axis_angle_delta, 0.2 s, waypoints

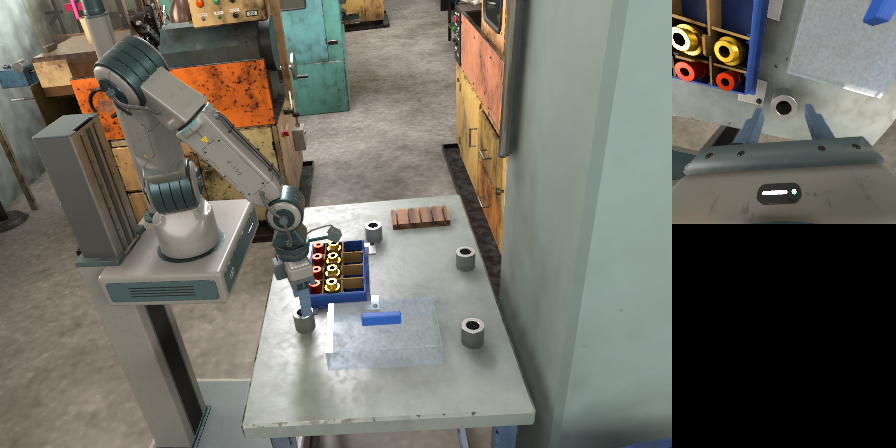R 365 -204 73, 0 0 -100, 40 -92 0, 59. Base. Camera 598 -1079 796, -14 84 -52, 99 9 -11

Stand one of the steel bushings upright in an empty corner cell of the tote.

position: -0.1 0.0 -2.5
base: 0.0 0.0 0.0
